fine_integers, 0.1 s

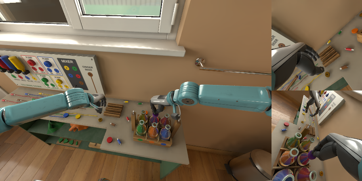R 460 -50 176, 0 -1 -100, 54 84 -1, 0, tips 13 45 122, 21 47 124, 6 48 124. L 459 260 151, 0 0 -100, -100 0 0, 35, tips 15 -22 124, 21 -72 126, 4 -72 126. Base. Camera 125 12 641, 72 10 -69, 14 -99 0
45960,-4967,17616,-8904,-30118,122,0,1348,4532,12248,2122,4705,12424,556,4791,12396,45943,25971,15150,-22154,22248,-45,3522,1500,-2208,12438,2137,-7236,12556,413,-7225,12565,0,0,0

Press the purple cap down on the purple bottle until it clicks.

45787,-5259,17269,-8891,-30082,191,0,2095,7941,10122,1798,2340,11005,474,3644,11711,46073,25949,15162,-22158,22250,-30,3512,1503,-2164,12438,2134,-7230,12558,412,-7288,12559,1,20,0
